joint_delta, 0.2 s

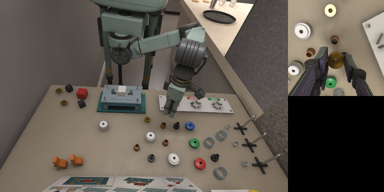R joints -99 112 71 104 64 102 -85, 556 296 126, 1 1 -100, -96 28 0, 27. Torso joints 577. Base. Camera 929 219 571, -68 -6 -73, -19 98 9

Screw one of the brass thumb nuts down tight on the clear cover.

R471499424561453540253494 B500500500
